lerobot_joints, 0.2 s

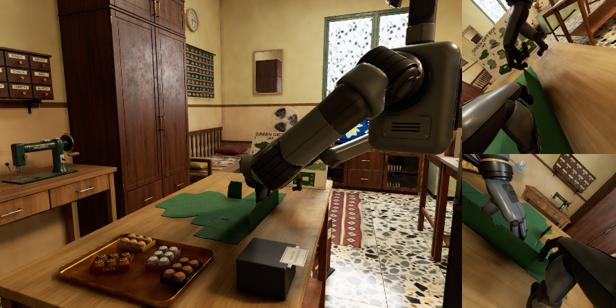R joints 20 61 -60 122 6 -52 67, 493 -146 65, 10 3 -99, 96 25 10, 25, tips 17 17 108, 26 72 107, 6 44 75, -13 40 66. L joints 36 37 -60 98 58 -46 -19, 520 0 17, 7 -1 -100, -27 96 -3, 96, tips 18 10 122, 29 -106 123, 6 -104 125, -18 -107 121. Torso joints 694. Camera -71 909 400, 62 -77 -15, -78 -63 -1
{"right_j1.pos": 19.6, "right_j2.pos": 61.0, "right_j3.pos": -60.2, "right_j4.pos": 121.8, "right_j5.pos": 5.8, "right_j6.pos": -51.8, "right_j7.pos": 67.2, "right_grip.pos": 26, "right_thumb_x.pos": 17.4, "right_thumb_y.pos": 16.6, "right_thumb_z.pos": 107.9, "right_index_x.pos": 26.3, "right_index_y.pos": 71.9, "right_index_z.pos": 107.0, "right_middle_x.pos": 5.6, "right_middle_y.pos": 43.9, "right_middle_z.pos": 75.0, "right_ring_x.pos": -13.1, "right_ring_y.pos": 39.7, "right_ring_z.pos": 66.5, "left_j1.pos": 35.7, "left_j2.pos": 37.0, "left_j3.pos": -60.3, "left_j4.pos": 97.5, "left_j5.pos": 58.0, "left_j6.pos": -45.8, "left_j7.pos": -19.4, "left_grip.pos": 100, "left_thumb_x.pos": 17.7, "left_thumb_y.pos": 10.3, "left_thumb_z.pos": 121.6, "left_index_x.pos": 29.0, "left_index_y.pos": -105.6, "left_index_z.pos": 123.2, "left_middle_x.pos": 5.6, "left_middle_y.pos": -104.4, "left_middle_z.pos": 124.9, "left_ring_x.pos": -18.0, "left_ring_y.pos": -107.0, "left_ring_z.pos": 121.0, "t1.pos": 694.4}

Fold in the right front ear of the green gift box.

{"right_j1.pos": 21.3, "right_j2.pos": 58.7, "right_j3.pos": -62.0, "right_j4.pos": 120.5, "right_j5.pos": 7.1, "right_j6.pos": -52.6, "right_j7.pos": 65.5, "right_grip.pos": 19, "right_thumb_x.pos": 17.4, "right_thumb_y.pos": 22.1, "right_thumb_z.pos": 108.0, "right_index_x.pos": 26.3, "right_index_y.pos": 69.0, "right_index_z.pos": 109.1, "right_middle_x.pos": 5.6, "right_middle_y.pos": 44.0, "right_middle_z.pos": 75.3, "right_ring_x.pos": -13.3, "right_ring_y.pos": 40.3, "right_ring_z.pos": 66.8, "left_j1.pos": 36.4, "left_j2.pos": 35.7, "left_j3.pos": -61.5, "left_j4.pos": 95.1, "left_j5.pos": 58.7, "left_j6.pos": -46.8, "left_j7.pos": -19.9, "left_grip.pos": 100, "left_thumb_x.pos": 19.2, "left_thumb_y.pos": 7.6, "left_thumb_z.pos": 122.5, "left_index_x.pos": 29.1, "left_index_y.pos": -105.7, "left_index_z.pos": 123.2, "left_middle_x.pos": 5.6, "left_middle_y.pos": -110.0, "left_middle_z.pos": 125.0, "left_ring_x.pos": -18.0, "left_ring_y.pos": -107.0, "left_ring_z.pos": 121.0, "t1.pos": 693.1}
